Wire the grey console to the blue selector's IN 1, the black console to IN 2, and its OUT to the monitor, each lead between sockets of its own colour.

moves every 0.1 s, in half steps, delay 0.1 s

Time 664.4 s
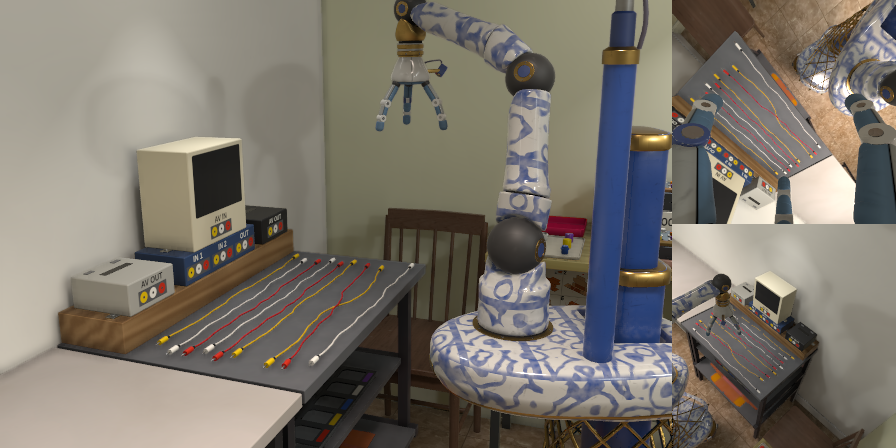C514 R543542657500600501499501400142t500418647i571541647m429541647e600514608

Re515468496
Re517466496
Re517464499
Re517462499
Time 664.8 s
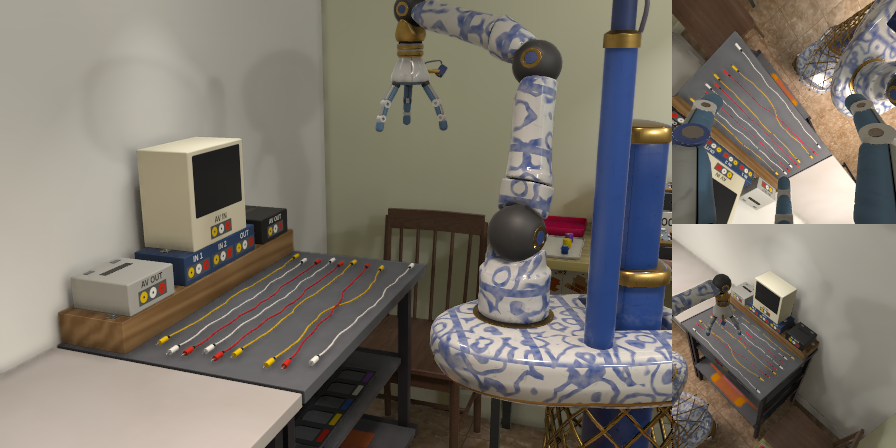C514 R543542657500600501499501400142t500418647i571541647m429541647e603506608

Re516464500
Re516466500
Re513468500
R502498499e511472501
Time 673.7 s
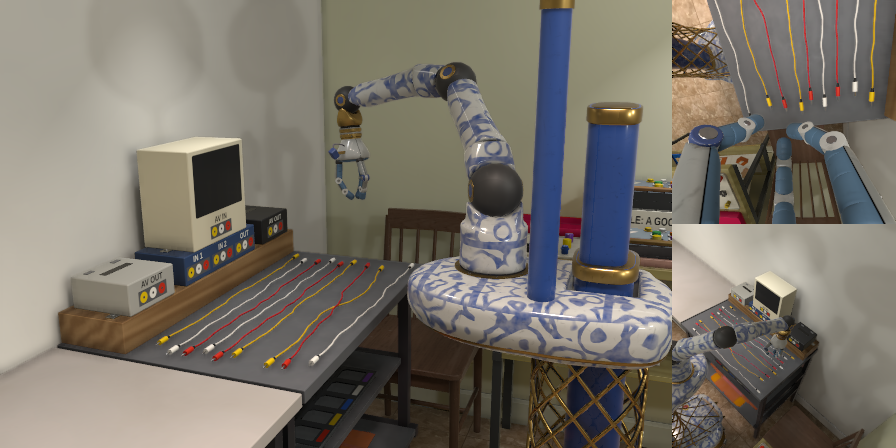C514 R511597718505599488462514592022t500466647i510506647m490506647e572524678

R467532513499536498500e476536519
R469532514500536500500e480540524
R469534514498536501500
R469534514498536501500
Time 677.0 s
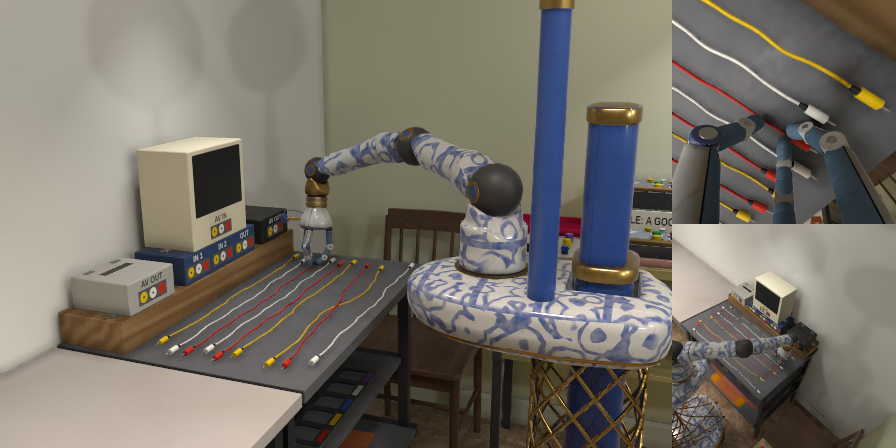C514 R484644724493599484539517590022t500466647i510506647m490506647e551560686

hold
Ri500500499m500500499
hold
Ri499500499
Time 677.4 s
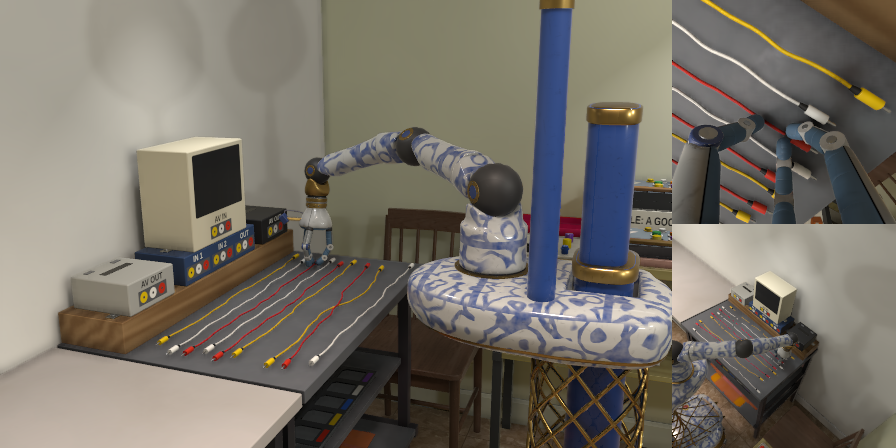C514 R484644724493599484539517590022t500466647i510506646m490506646e551560686

hold
hold
R500500500i500500501
R500502500
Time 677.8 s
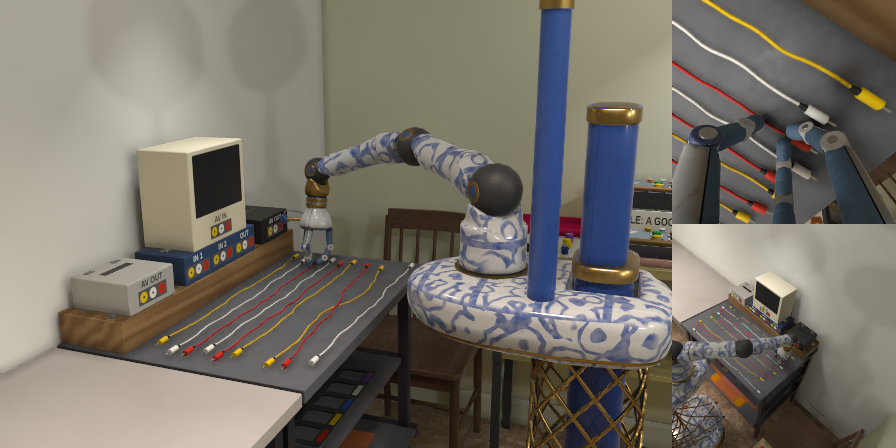C514 R484644724493598484539517590022t500466647i510506646m490506646e551560686

hold
Ri500501502m500500501
Rm501500501
Ri501502501m501500501
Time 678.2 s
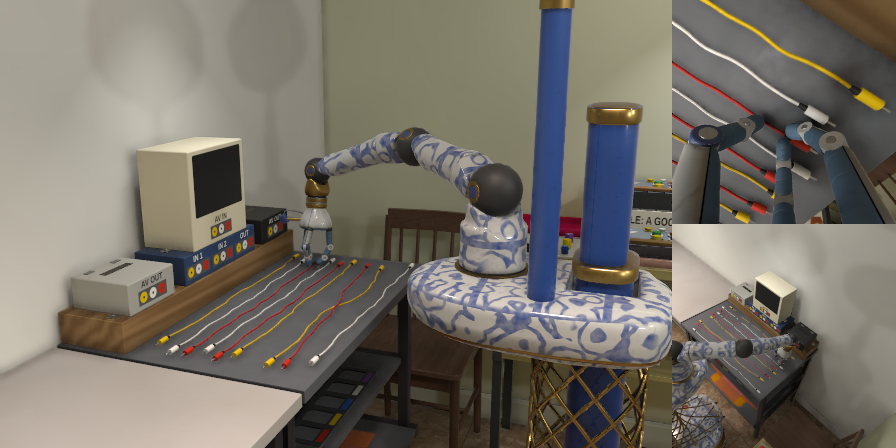C514 R484644724493599484539517590022t500466647i509505647m489506647e551560686

Ri502503500m502500501
Rm502501500
Ri503503499
Rm501501499
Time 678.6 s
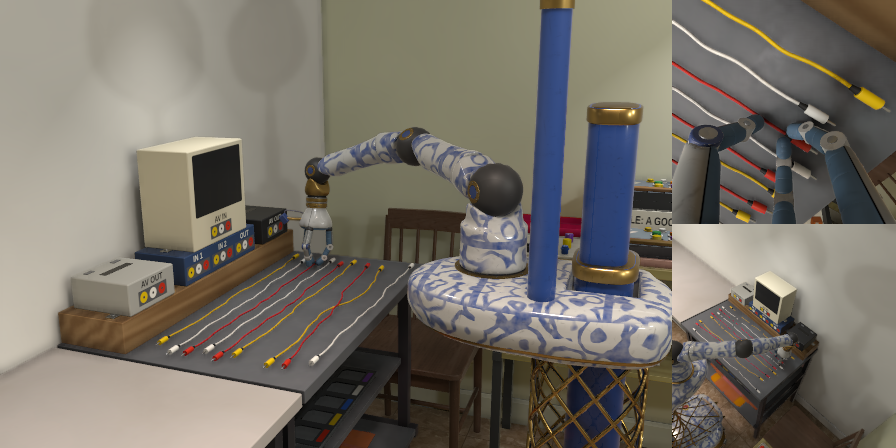C514 R484644724493599484539517590022t500466647i511507647m491505647e551560686

Ri501501499m502501499
Ri487492492m504498498
Rm513492492
Ri489493493
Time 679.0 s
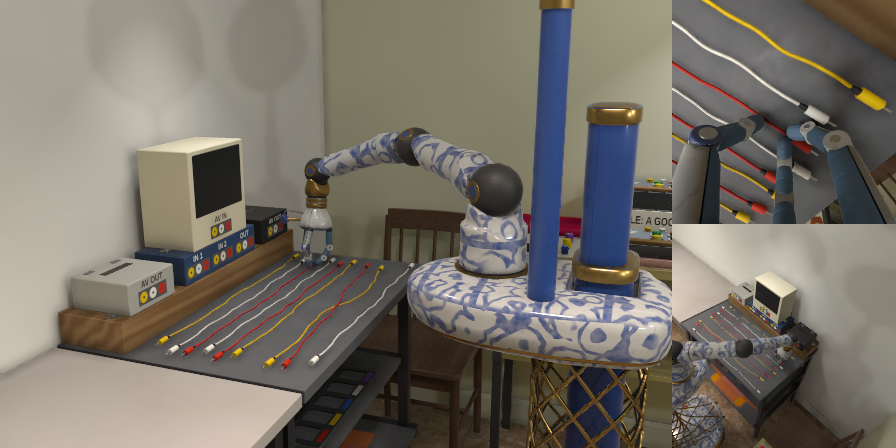C514 R484644724493599484539517590018t500466647i507503643m492503646e551560686

Ri495498497m512495493
Ri495502498m510499494
Rm509500496
Ri495502498m508500496
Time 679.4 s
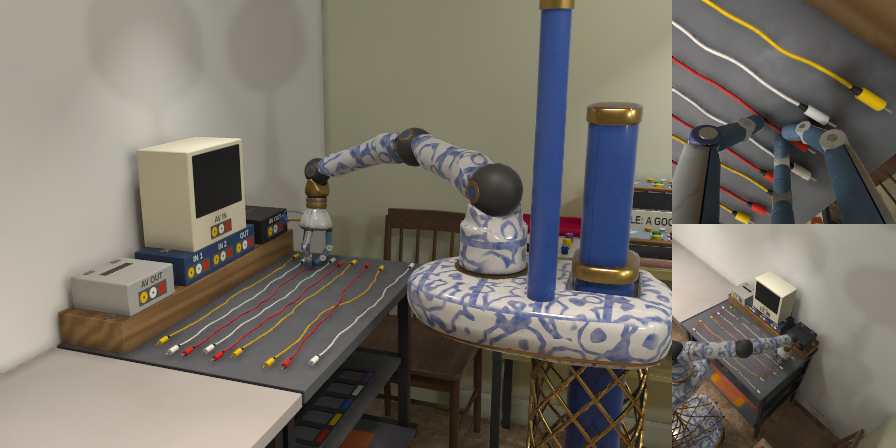C514 R484644724493598484539517590016t500466647i509502643m495501644e551560686

Rm506500497
Ri495500498
hold
hold
R500478500
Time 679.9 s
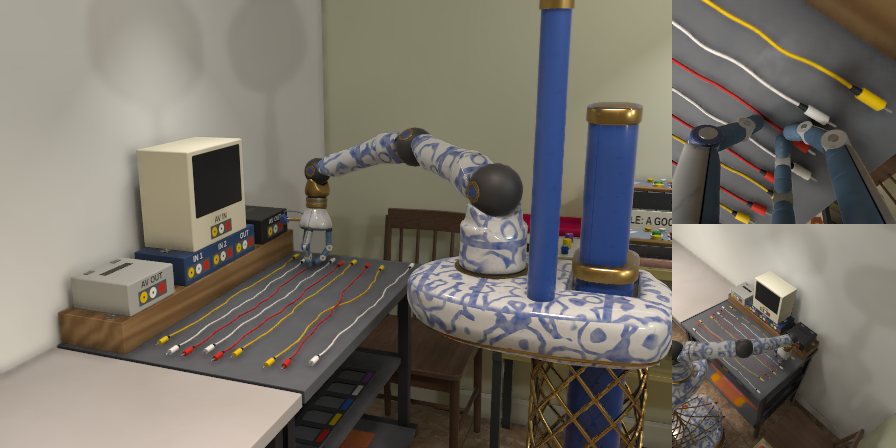C514 R484644724493598484539517590016t500466647i509503643m495501644e551560686

R500456500500496500500
R499446496502484499500
R499444491503472498500
R496444488503466498500
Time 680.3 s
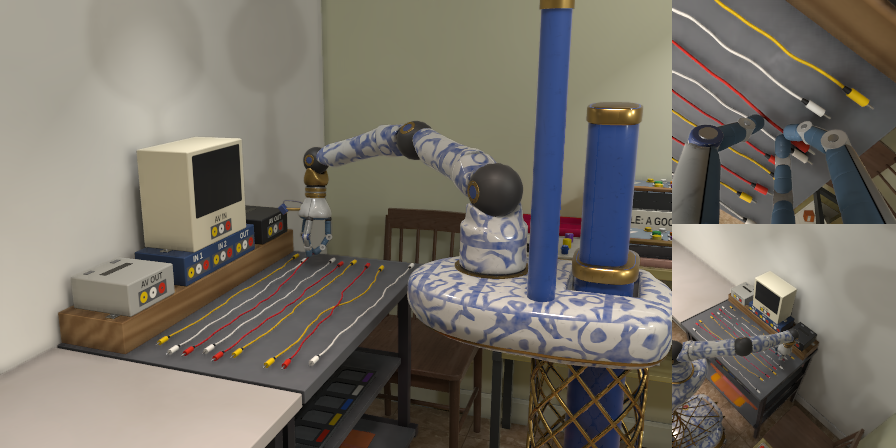C514 R484633723495599485528516595016t500466647i509503643m495501644e551554685

R496448488504464499500
R495450486504464499500
R496452483504464499500
R496452483504464499500
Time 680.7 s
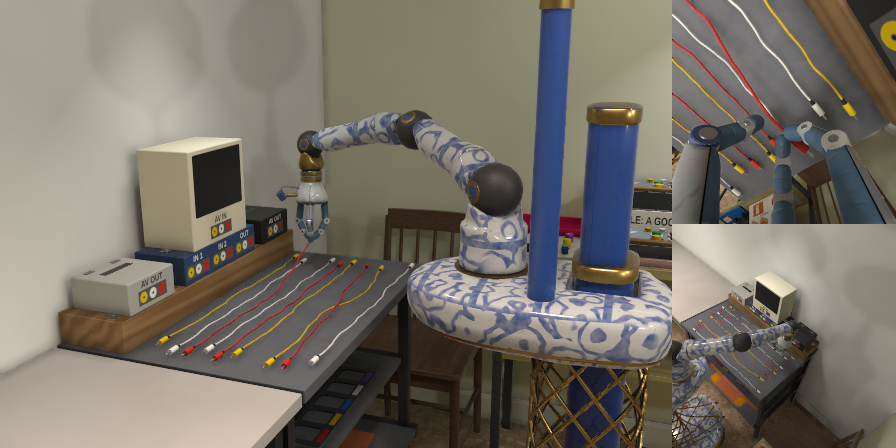C514 R483622720499599488501512599016t500466647i509504644m495501644e551548683

R499456484504464499500
R496458483504464499500
R496456483503464501500
R496458483503464501500
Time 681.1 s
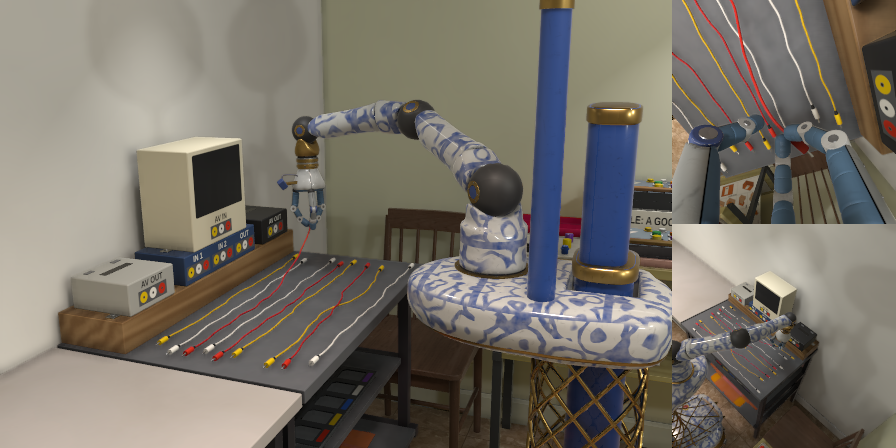C514 R482612716502600492474508596016t500466647i509504644m495501644e551542681

R495458482504464502500
R495462479504464502500
R494462477504464502500
R491468472504464502500
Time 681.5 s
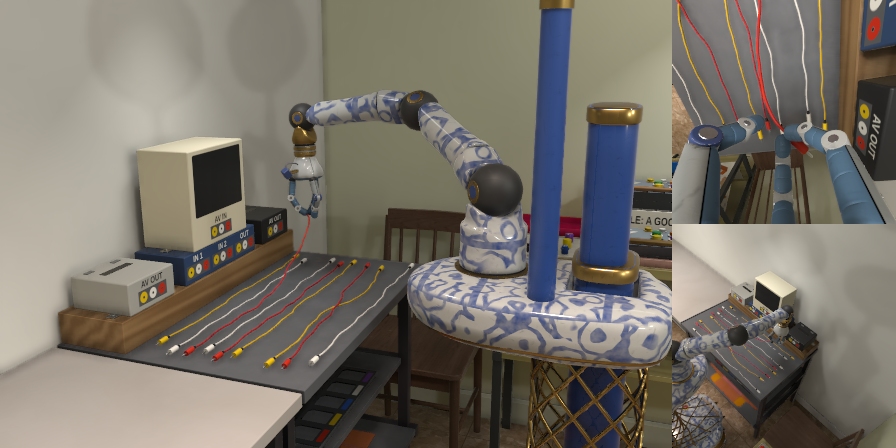C514 R481604712502600497448504585016t500466647i509504644m495501644e553536679

R489476466504464502500
R488488465502464503500e506480491
R487502463502464503500e507484493
R488518465502464503500
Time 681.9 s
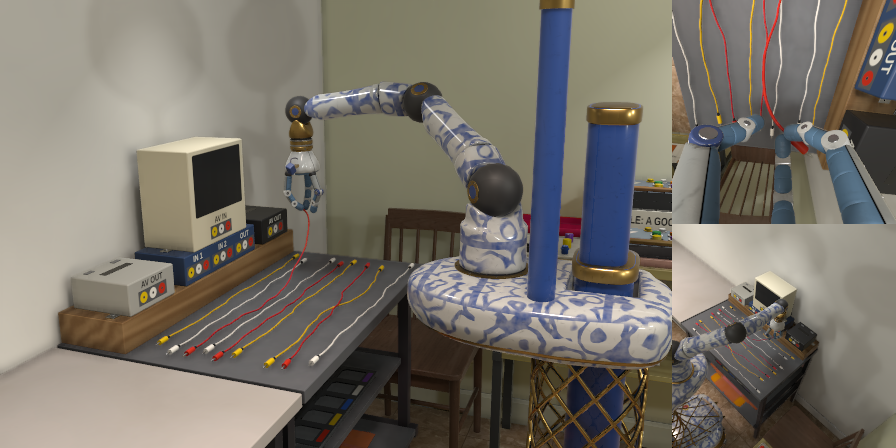C514 R478601704500600500426500567016t500466647i509504644m495501644e555532677

R490530468501464504500
R490536471501464504500
R488540472502464506500
R483542475502464506500
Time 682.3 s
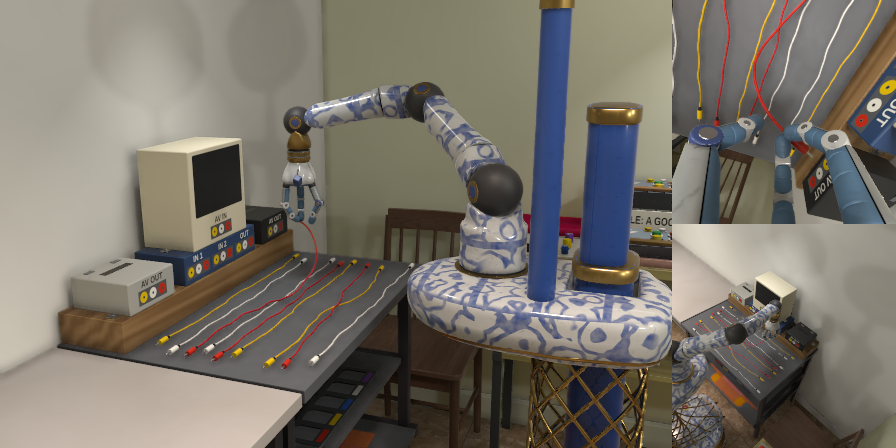C514 R475609697497600502410496544016t500466647i509504644m495501644e556533679

R478546479501464504500
R468546488501470504500
R460546498502478503500
R457540508501488502500
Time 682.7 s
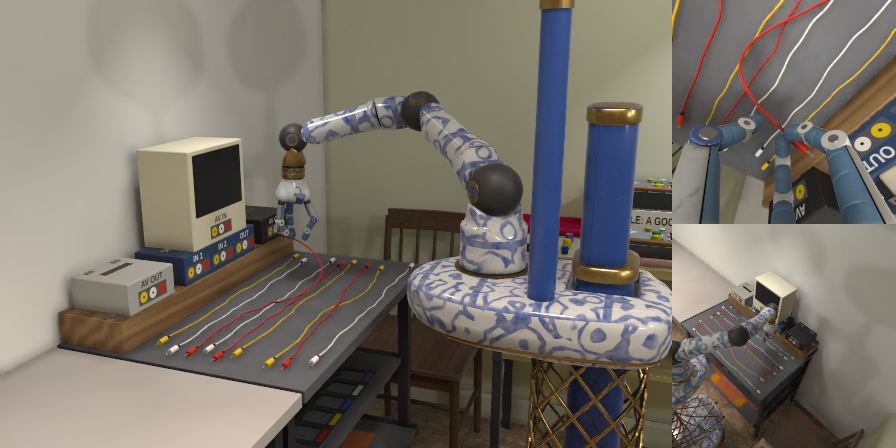C514 R468619695494600502403493522016t500466647i509504644m495501644e551540680

R456534513
R464524515
R474516511
R486508505
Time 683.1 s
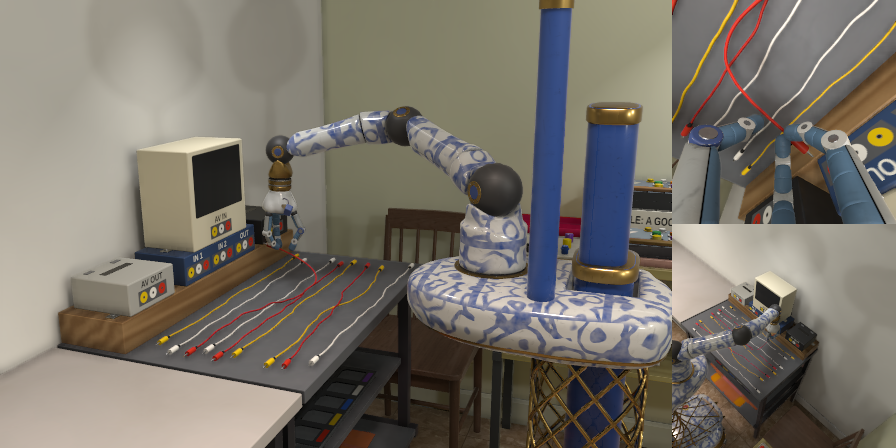C514 R460625698494600501402493521016t500466647i509504644m495501644e543548679

hold
hold
hold
hold
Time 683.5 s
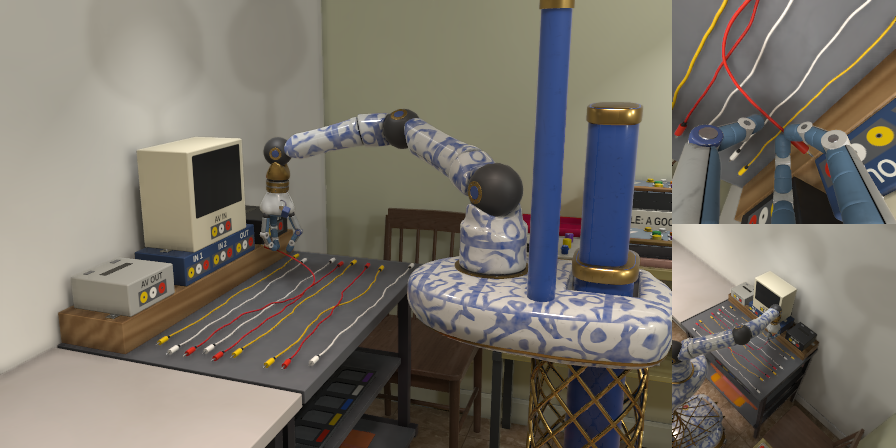C514 R460625698493600502402493521016t500466647i509504644m495501644e542548679

hold
R489498502
R481496504500498500500
R480496502
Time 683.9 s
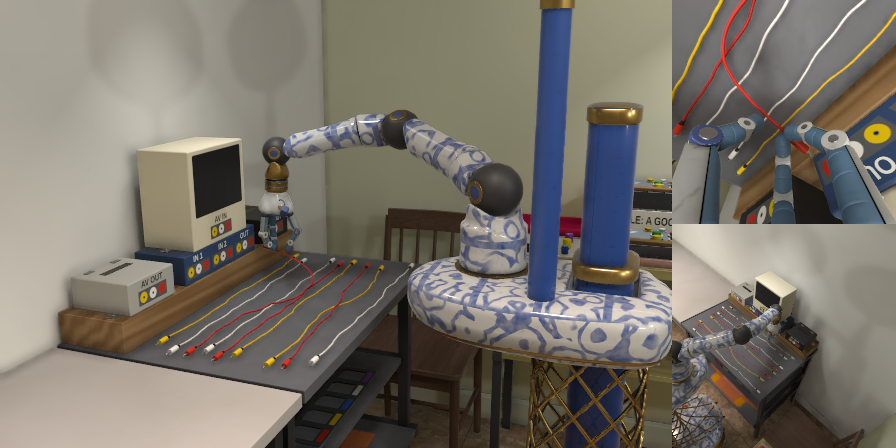C514 R458625698493600501402493520016t500466647i509504644m495501644e540549678

R484496501501498502500
R491498501
hold
hold
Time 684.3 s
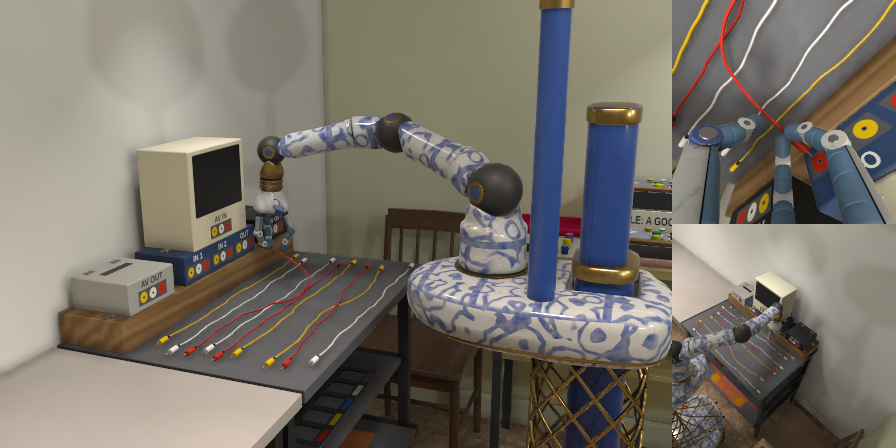C514 R456624699493600502402492520016t500466647i509504644m495501644e538550677

hold
hold
R496500501499500498500
R491500504
R488500504
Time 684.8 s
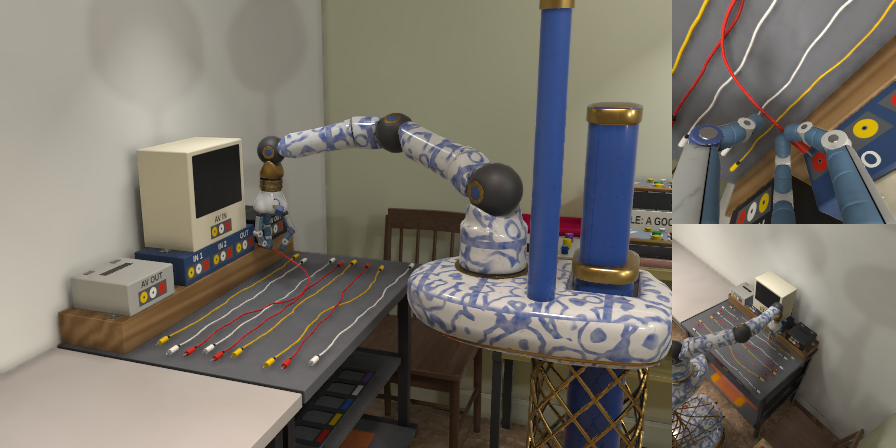C514 R455624699493600501402493520016t500466647i509504644m495501644e537551676

R491500504
R491500504
R492498503
R494498502
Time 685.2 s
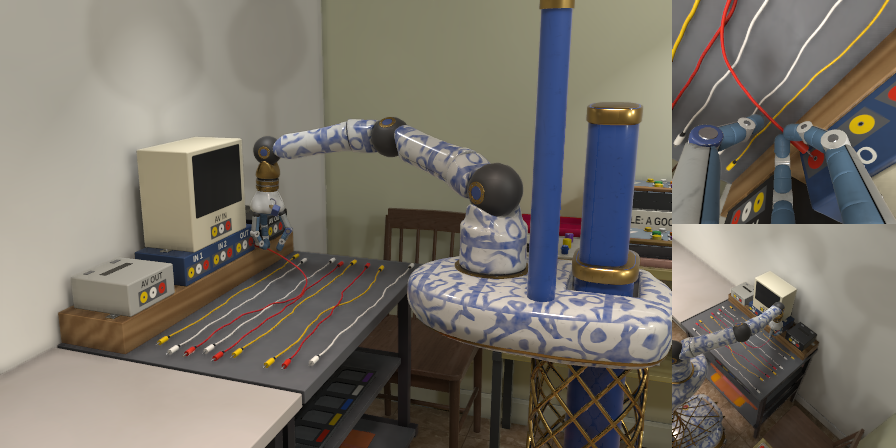C514 R453625700494600501402493520016t500466647i509502643m495499643e534553675

hold
hold
hold
hold
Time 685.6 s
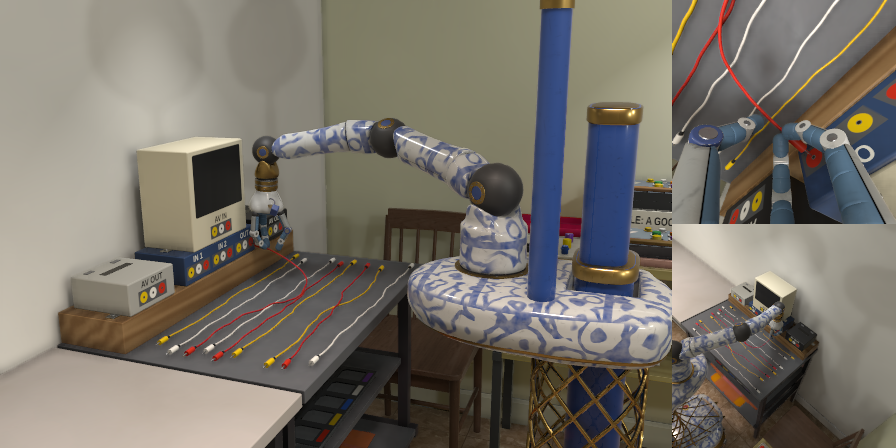C514 R453625700494600501402493519016t500466647i509501643m495498643e534553675

R503500498
R509500496
R511498495
R509498496
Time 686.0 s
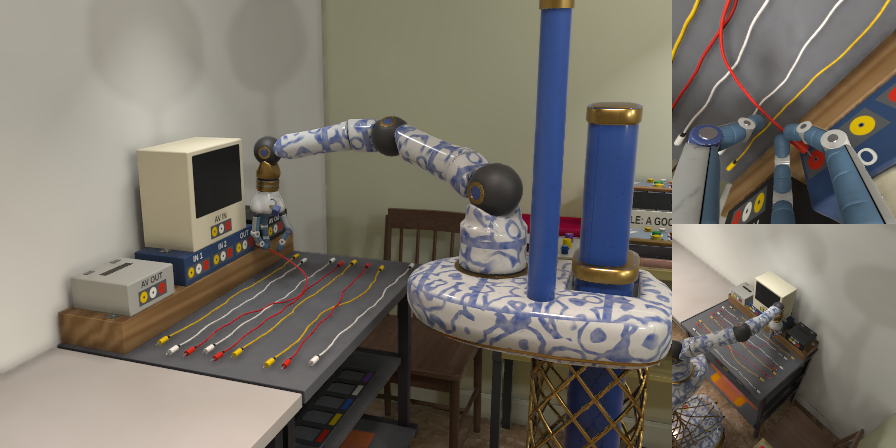C514 R454625699493600501402493520016t500466647i509503643m495501644e536552676

hold
hold
hold
hold
hold
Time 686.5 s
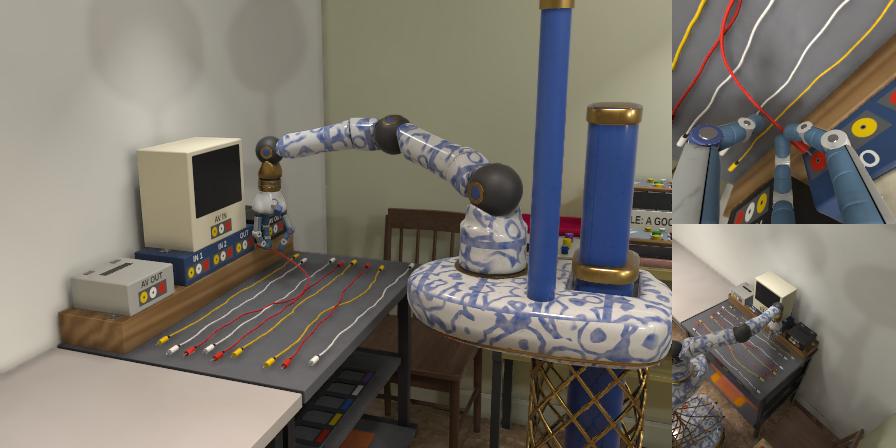C514 R455625699493600501402493520016t500466647i509503643m495501644e537551676

R498496497
R495494496
R491496501
R491498504
R491500504
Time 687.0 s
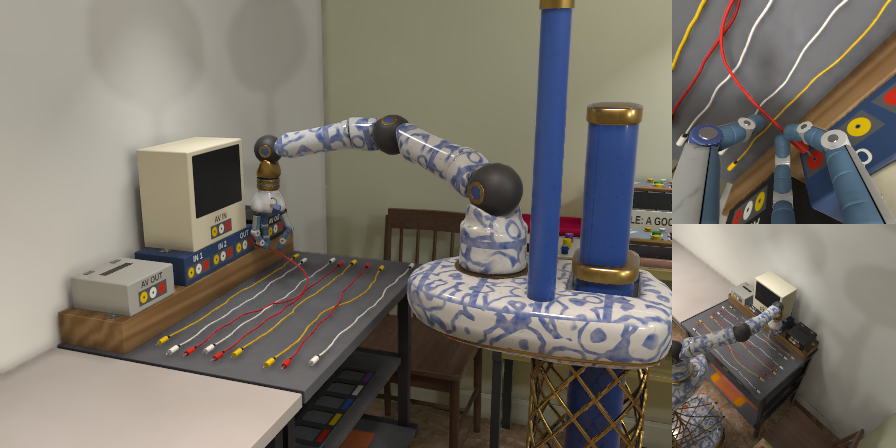C514 R453624699493600501402493520016t500466647i509503643m495501644e535552675

R492500503
hold
hold
hold
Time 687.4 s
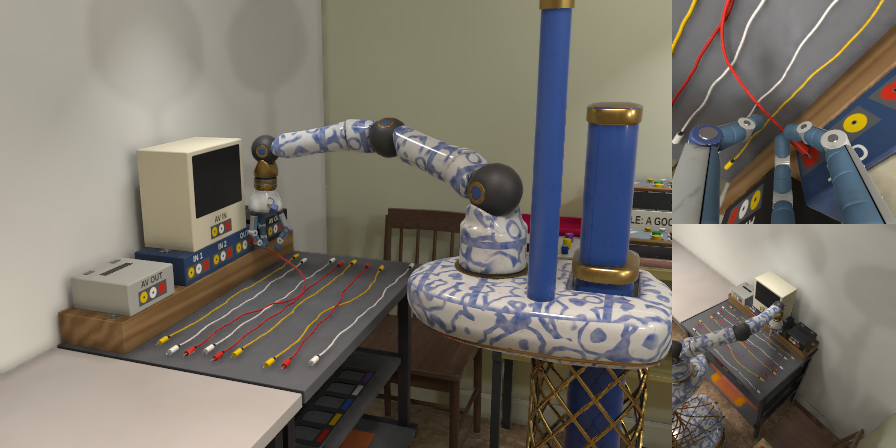C514 R452624699493600501402493520016t500466647i509503643m495501644e534553675

hold
hold
R500496500502504503500
R498494501502508506500
R498492501502510506500
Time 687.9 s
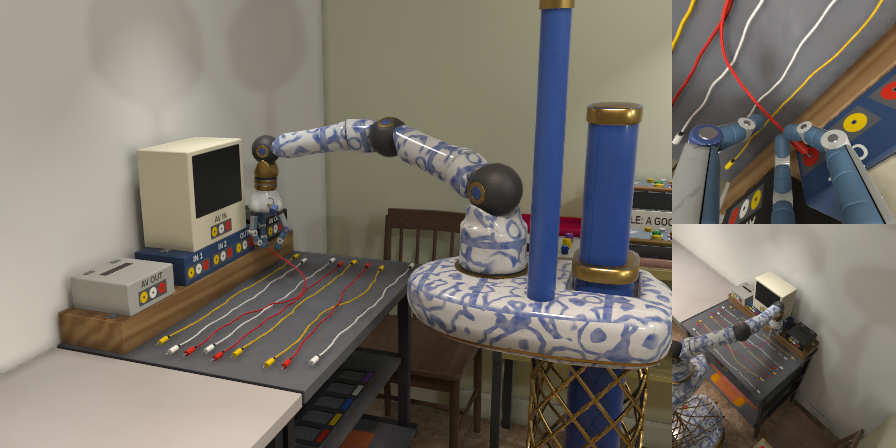C514 R452624699492600502403492522016t500466647i509503643m495500643e535552676

R497492499502508506500
R497496499501504504500
hold
hold
